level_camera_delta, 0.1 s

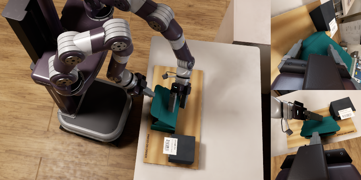R 71 1325 536, 69 71 -16, -21 -1 -98, 0. L 197 1416 507, -14 64 -75, -65 -63 -42, 88. Base. Camera 1521, 0 92 39, 100 0 0

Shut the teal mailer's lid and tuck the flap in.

R502515499500499499500 L498501501500500500499 B500500500
